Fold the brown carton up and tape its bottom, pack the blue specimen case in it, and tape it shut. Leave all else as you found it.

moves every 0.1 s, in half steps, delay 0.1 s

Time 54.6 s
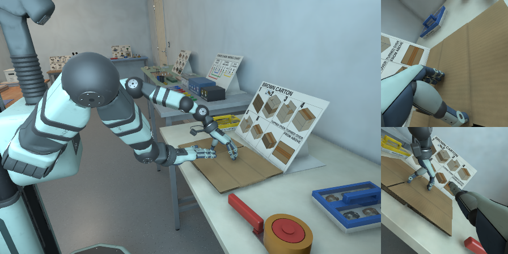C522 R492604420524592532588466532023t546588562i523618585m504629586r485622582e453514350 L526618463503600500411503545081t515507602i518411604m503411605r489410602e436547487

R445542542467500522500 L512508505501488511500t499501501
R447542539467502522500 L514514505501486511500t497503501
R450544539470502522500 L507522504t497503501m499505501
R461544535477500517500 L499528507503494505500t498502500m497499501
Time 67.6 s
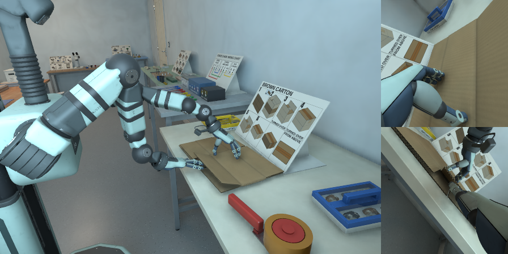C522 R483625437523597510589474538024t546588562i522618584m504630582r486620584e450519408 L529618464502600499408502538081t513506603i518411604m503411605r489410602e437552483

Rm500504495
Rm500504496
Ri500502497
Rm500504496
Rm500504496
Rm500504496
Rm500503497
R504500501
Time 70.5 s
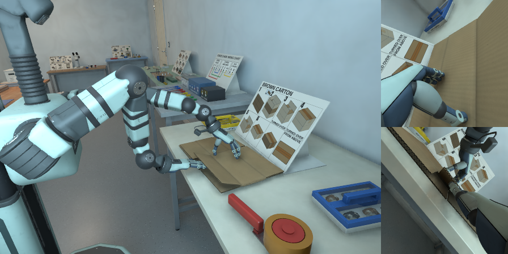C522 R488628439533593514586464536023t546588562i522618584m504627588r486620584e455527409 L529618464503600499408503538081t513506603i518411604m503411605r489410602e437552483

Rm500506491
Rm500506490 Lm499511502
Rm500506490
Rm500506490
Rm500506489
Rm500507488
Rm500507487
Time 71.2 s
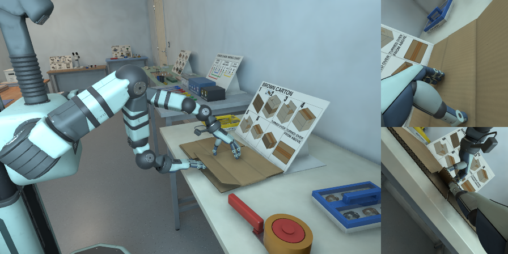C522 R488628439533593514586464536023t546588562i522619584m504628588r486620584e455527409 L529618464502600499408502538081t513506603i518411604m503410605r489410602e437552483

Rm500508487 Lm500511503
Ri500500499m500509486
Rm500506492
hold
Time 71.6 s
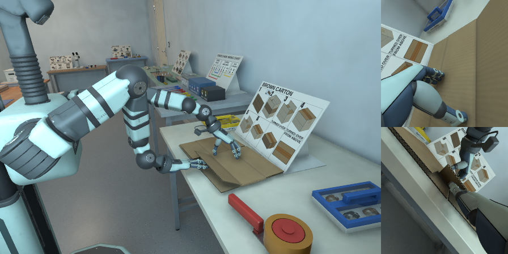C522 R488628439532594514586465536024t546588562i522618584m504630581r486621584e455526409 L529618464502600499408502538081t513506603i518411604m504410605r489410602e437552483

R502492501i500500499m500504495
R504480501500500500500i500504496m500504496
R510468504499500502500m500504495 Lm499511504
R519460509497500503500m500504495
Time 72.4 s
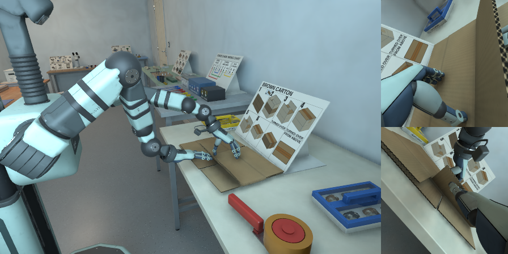C522 R493618441528595512588469537023t546588562i522619583m503626587r486621583e453517401 L529618464502600499408502538081t513505603i518411604m503410606r489410602e437552483

R515490508i500500499
Ri500500499m500505493 Lm499511502
Ri501503496
hold
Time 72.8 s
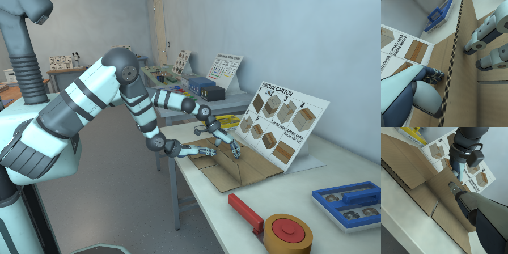C522 R496616442528595512588469537023t546588562i522616586m503630585r486621583e452515399 L529618464503600499408503538081t513506603i518411604m503410606r489410602e437552483

Rm500505494
hold
hold
Rm501505494
hold
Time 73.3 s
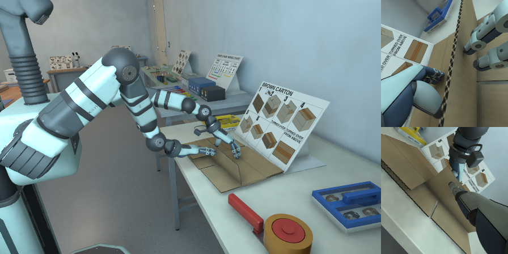C522 R496615442528595513587469537023t546588562i522618585m503629585r486621583e452515399 L529618464502600499408502538081t513506603i518411604m503410605r489410602e437552483

R494502498
R478502489m501505493 Lm500511503
R462498480m500505493
R449494471501500498500
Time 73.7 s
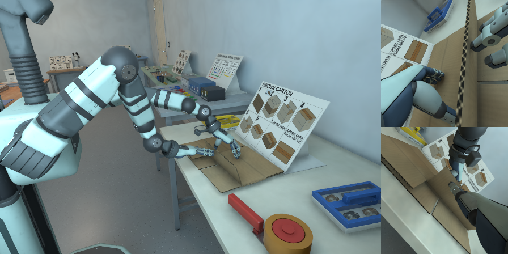C522 R493615441528595513587469537024t546588562i522618585m504630584r486621583e452514399 L529618464502600499408503538081t513506603i518411604m503410605r489410602e437552483

R458488460506500500500m499503496
R493482454511496499500m499499501
R527476449517492502500m500496505
R548468449520490502500m500496505 L484542500
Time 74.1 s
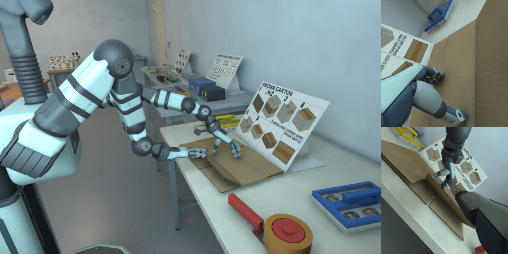C522 R488611432529594519586466537025t546588562i522618585m504633581r486621583e451510394 L529618464502600499408502538081t514505603i518411604m504410605r489410602e437552483

R559462448524490500500m500497504 Lt500501500
R562458448525490498500
R557462454521490497500
R545470465515492498500
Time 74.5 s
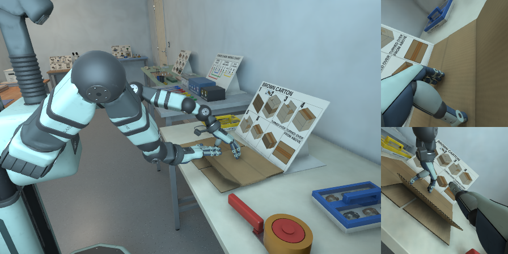C522 R501603420529589536584459535024t546588562i523618585m504629585r486621583e455514355 L529618464503600499408503538081t513506603i518411604m503411605r489410602e437552483

R528482480511494499500
R514494493506498500500
hold
R502502501
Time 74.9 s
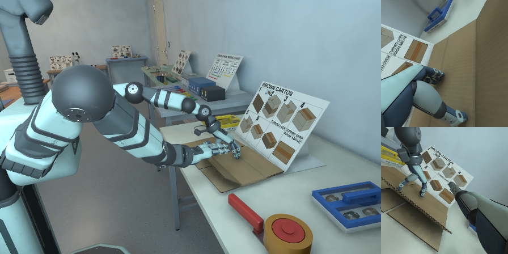C522 R505600416528586542583456535024t546588562i523618585m504629586r486621583e453518342 L529618464502600499408503538081t513506603i518411604m503410605r489410602e437552483

hold
hold
Rt503498501i500501498r499502498
Rt516484510i498495506m500494506r500499500 Lm500510503
Rt518460525i497484513m500482513r501492508
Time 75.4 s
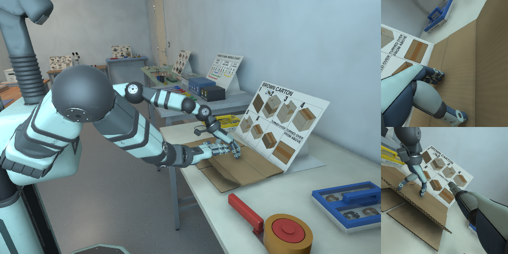C522 R505600416528586542583456535024t548587563i522618585m504629586r485622582e453519342 L529618464502600499408503538081t513506603i518411604m503410605r489410602e437552483

Rt501436537i496479515m500472516r503484514
Rt465423534i497479513m500471513r504475516
Rt454437519i498485508m500480507
Rt463462505m500487503r502486507
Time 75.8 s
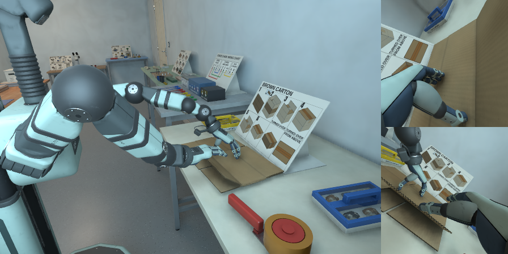C522 R505600416528586542583456535067t545517604i518595601m504599603r489602598e453519342 L529618464502600499408502538081t513506603i518411604m503410605r489410602e437552483

Rt482481498r500492503
Rr500495502
Rt494496498 Lt501501500
Rt495499499
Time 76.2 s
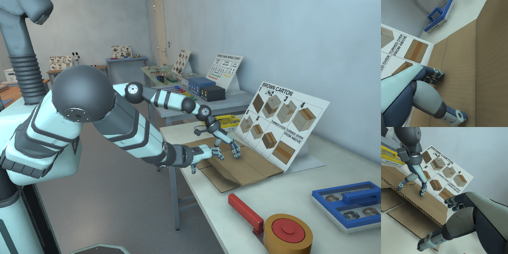C522 R505600416528586542583456535081t517490604i518590604m504590605r489591602e453519342 L529618464502600499408502538081t513506603i518411604m503410605r489410602e437552483

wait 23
Lt502501500
hold
hold
hold
hold
hold
hold
hold
hold
hold
hold
hold
hold
hold
hold
hold
hold
hold
Lm499509503
hold
hold
hold
hold
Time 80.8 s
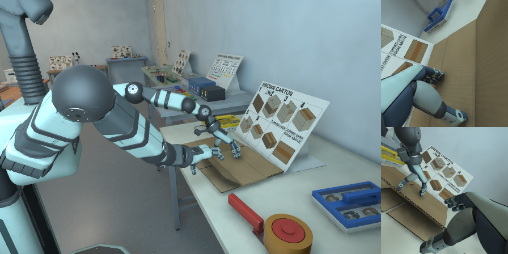C522 R505600416528586542583456535081t513490603i518590604m504590605r489590602e453519342 L529618464502600499408502538081t513506603i518411604m503410605r489410602e437552483

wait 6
Lm500509503
hold
hold
hold
hold
hold
Lt502501500
hold
hold
hold
Lt503501499
hold
Rt500509502i500497501m500497500r500497500
R503502503t500512501i500494501m500493500r500493500
R506504502t500514501i500491501m500490500r500491500
R507506504501500498500t500513500i500490500m500489500r500490500 Lm499510503
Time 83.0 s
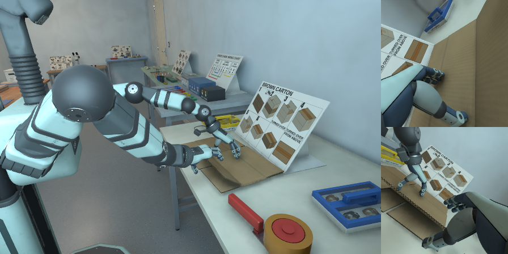C522 R506600416528586542583456535074t513499604i518585605m504585605r489585602e453519342 L529618464503600499408503538081t514507602i518411604m504410605r489410602e437552483

R507506504t500512500i500490500m500489500r500489500
R507506504500500497500t500512500i500489500m500489500r500489500
R507504504500500497500t500505500i500489500m500489500r500489500
R507506504501500498500t500504500i500489500m500489500r500489500
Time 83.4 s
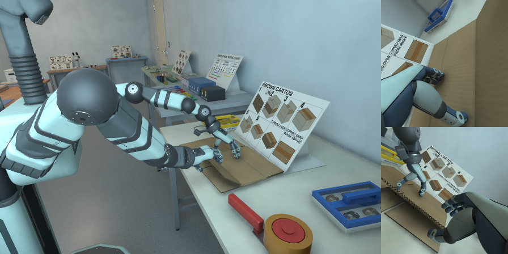C522 R507601417530586543582454535046t513513604i518572605m504571605r489572602e454520343 L529618464503600499408503538081t514507602i518411604m503410605r489410602e437552483

R507506504501500498500t500503500i500495500m500495500r500495500
R507506504i500495500m500495500r500495500
R507504504501500498500t500499500i500499500m499500500 Lt501500501
R507504504t501509499i500493499m500497500
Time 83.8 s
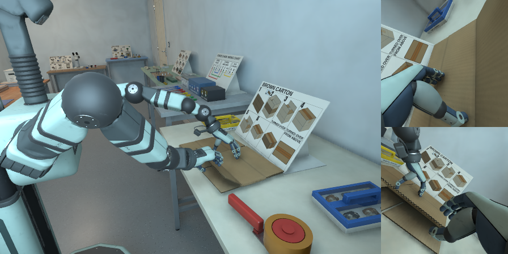C522 R508602417531585543582453534035t513516604i518563605m504563605r490564602e456522343 L529618464503600499408503538081t514507602i518411604m503410605r489410602e437552483

R509506502500500497500t500501500i500499500m500499500
R507506504500500497500t500507499i500496499m500498499
R507506504t499497500i500502500m500500501
R507506504501502498500m500500501 Lm500509503
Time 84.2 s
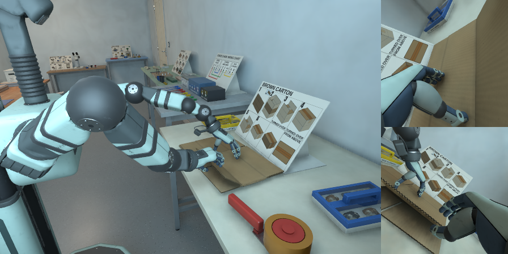C522 R510603417532584544581452534028t513520604i518560605m504561605r490562602e457523343 L529618464503600499408503538081t514506603i518411604m503410605r489410602e437552483

R507506504503500497500t500497501
R507508504
R512510505501500496500
R518514510502500494500
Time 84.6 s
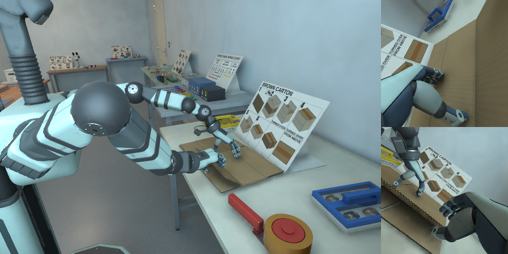C522 R511604418534583545580450533032t513517605i518562605m504562606r490562602e458525344 L529618464503600499408503538081t514506603i518411604m503410605r489410602e437552483

R522518511502500494500
R525522511502500494500
R526522513504500493500
R528522514504500493500
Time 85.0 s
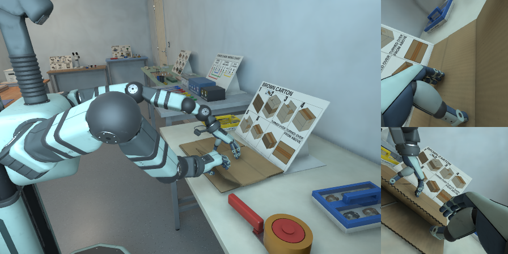C522 R516608419538580546578445532032t513517605i518562605m504562606r490562602e462531346 L529618464503600499408503538081t514506603i518411604m503410605r489410602e437552483

R525518514502500494500
R519516512502500494500 Lt500500499
R512512508501500496500
hold
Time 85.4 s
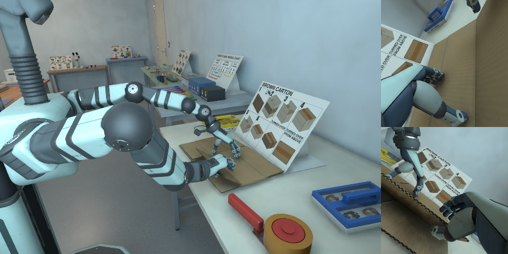C522 R521612421541578547575441531032t513517605i518562605m504562606r490562602e466537350 L529618464503600499408503538081t514507602i518411604m503410605r489410602e437551483

R503502503
Lt500500501
hold
hold
hold
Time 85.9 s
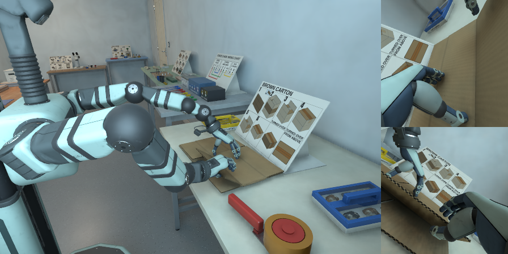C522 R521612422542578547575441531032t513517605i518562605m504562606r490562602e466537350 L529618464503600499408503538081t514507603i518411604m503410605r489410602e437551483

R500500503
hold
Lm501509502
R500502503
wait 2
Lm500509503
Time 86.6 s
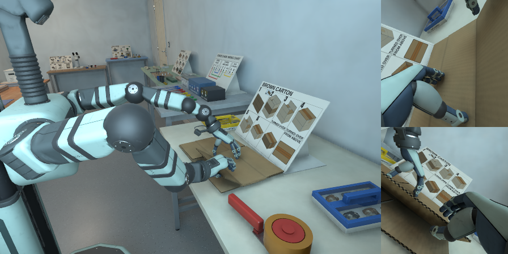C522 R521612422542578547575441531032t513517605i518562605m504562606r490562602e466537350 L529618464502600499407502538081t514507603i518411604m504410605r489410602e437552483

Rt500503500m500497500r500498500 Lt499500500
Rt500506500i500496501m500494500r500494500
hold
Rt500505499i500496500m500494499r500494500
Rt500505500i500494500m500494500r500494500
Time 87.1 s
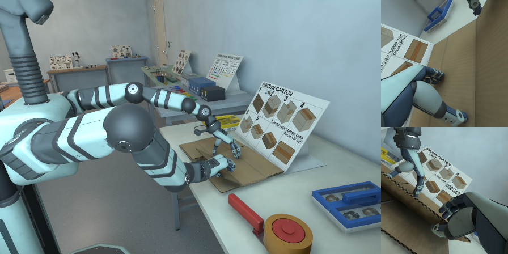C522 R521612422542578547575441531023t513522605i518558606m504556606r490557602e466537351 L529618464502600499407502538081t514506603i518411604m503410605r489410602e437552483

Ri500493500m500494500r500494500 Lm500509504
Rm500495500r500494500
Rt500505500i500493500m500494500r500494500
Rt500500499i500493500m500494500r500494500
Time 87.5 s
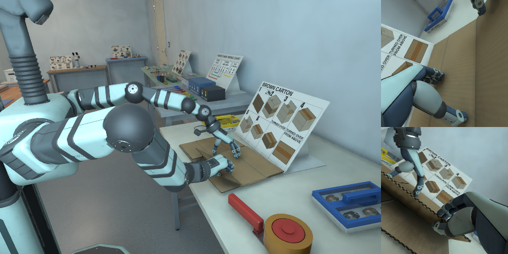C522 R521612422542578547575441531012t513526605i518552606m504550606r490550603e466537351 L529618464503600499407503538081t514506603i518411604m503410605r489410602e437551483

Ri500493500m500494500r500494500
Rt500501499i500494499m500497499r500494500
Rt501510498i500495498r500495499
Rt502520494i499492495m500497497
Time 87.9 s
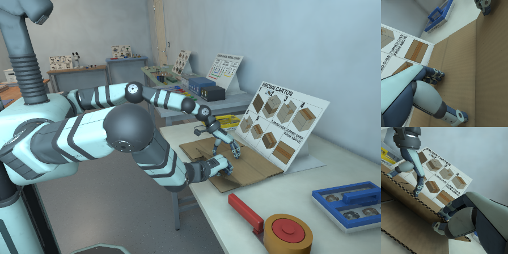C522 R521612422542578547575441531005t513526604i518544606m504544605r489543603e466537351 L529618464503600499407503538081t514506603i518411604m503410606r489410602e437551483

Rt503529487i499488493m500494496r501495498
Rt503528486i499488493m500493496r501494497 Lt499500500
Ri500487493 Lm500509502
Rr501493497
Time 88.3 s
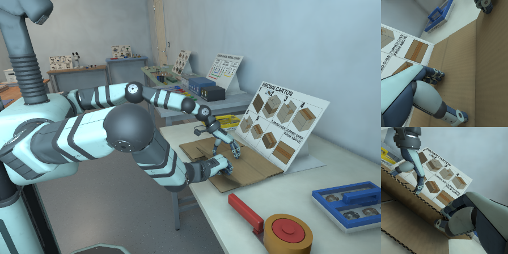C522 R521612422542578547575441531000t513531603i517542604m503543604r489543603e467537351 L529618464503600499407503538081t514506603i518411604m503410606r489410602e437551483

hold
Lm501509503
hold
Lt498500500
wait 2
L483528501
L483510504
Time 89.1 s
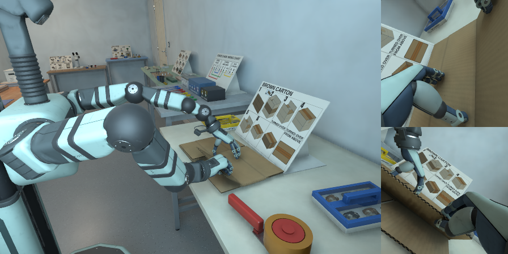C522 R521612422542577547574441531000t512531603i516542603m502543604r488543603e467537351 L529618464502600499407502538081t514506603i518411604m504410605r489410602e437552483

L472486513
L458460527t500502500m500512502
L442440545t500504500m500507500
Rr502493496 L428434554m499495498
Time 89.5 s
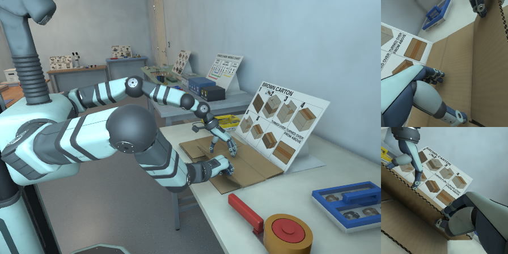C522 R522612422541578547575441531000t512531603i516542603m502543604r489542603e466537350 L525615467498600500407498538080t512507603i518411604m504418608r489410602e435543487

L423440554m500492498
L424448547500500500500m500492498
R500500500499500502500 L422464525500494497500m500496499
R500498500499500504500t502526487r501495498 L421480499500488494500
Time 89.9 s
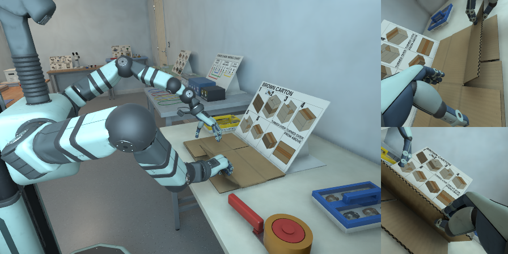C522 R521612422542578547575441531000t513532603i515542604m502542604r489541602e466537350 L509602478497600500407498537081t512510603i518411604m504412606r489410602e423525502

L419496477500484494500e456466528
R497498500500502503500 L418508463500480494500
R499498502499502502500 L417512459499480492500
R500498500497500503500 L418512457499480492500
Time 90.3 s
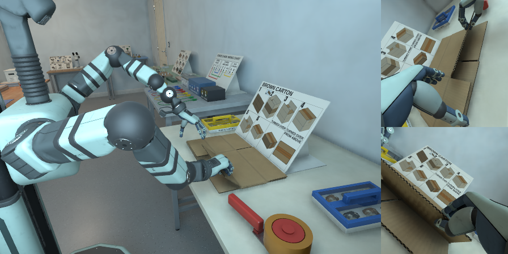C522 R522612422540579547576443531000t513532603i515542604m502542604r489541602e466536350 L492601475502600499403502526081t512510603i518411604m503411605r489410602e412516509

R500498500 L417512459499480492500
R500498500500500503500 L419512458499480492500
R499500502500500503500 L434510466498484493500
L452508476500488494500
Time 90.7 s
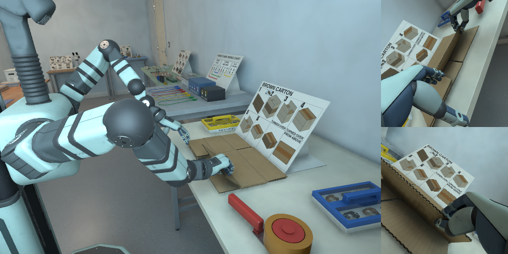C522 R522612422539580546577444532000t513532603i515542604m502542604r489541602e466535351 L475603465509600500401509511081t512510603i518411604m503411605r489410602e408510505

R499498502499500502500 L475504489
hold
L497500500
R497500500
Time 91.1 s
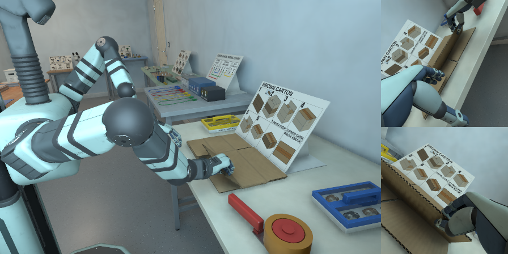C522 R522611422538580546577445532000t513532603i515542604m502542604r489541602e465534351 L469604462512599500401512505081t512510603i518411604m503411605r489410602e409507500

hold
Lt502499501i500499500
Lt520487503i501495498m500496500r500499500
Lt544462495i502481490m500486497r499492497
Lt549438479i504474483m500470488r498483492
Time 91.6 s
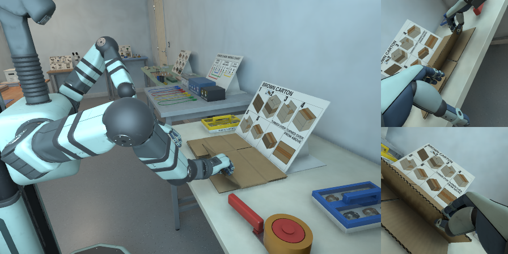C522 R522612422538580546577445532000t513532603i515542604m502542604r489541602e465534351 L469604462512599500401512505081t517508604i518410604m503410605r489410602e409507500

Lt527425463i504475480m500472487r497479488
Lt494434462i503486487m500479487r497478485
Lt481458474m500490492r498487490
Lt485482489i501497496m500493494r499492493
